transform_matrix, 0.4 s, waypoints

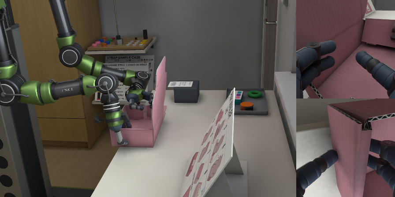R 441 -120 757, 13 42 -90, -9 91 42, 32, tips 0 -18 144, 12 32 146, -12 29 147. L 477 84 803, 57 -81 -9, -81 -55 -18, 26, tips 0 22 145, 12 -21 147, -12 -21 146. Base. Camera 831 -1297 1390, -22 90 -36, 97 21 -8
right matrix: -0.988 -0.086 0.130 0.441 -0.023 0.906 0.424 -0.120 -0.154 0.415 -0.896 0.757; gripper: 0.032; thumb: 0.000 -0.018 0.144; index: 0.012 0.032 0.146; middle: -0.012 0.029 0.147
left matrix: -0.100 -0.814 0.573 0.477 -0.178 -0.552 -0.815 0.084 0.979 -0.184 -0.089 0.803; gripper: 0.026; thumb: 0.000 0.022 0.145; index: 0.012 -0.021 0.147; middle: -0.012 -0.021 0.146
base: 0.000 0.000 0.000

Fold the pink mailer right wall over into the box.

right matrix: -0.990 -0.103 0.098 0.442 -0.026 0.810 0.586 -0.123 -0.140 0.577 -0.805 0.761; gripper: 0.012; thumb: 0.000 -0.007 0.141; index: 0.012 0.023 0.145; middle: -0.012 0.017 0.144
left matrix: -0.103 -0.813 0.573 0.477 -0.176 -0.552 -0.815 0.084 0.979 -0.184 -0.086 0.802; index: 0.012 -0.020 0.147
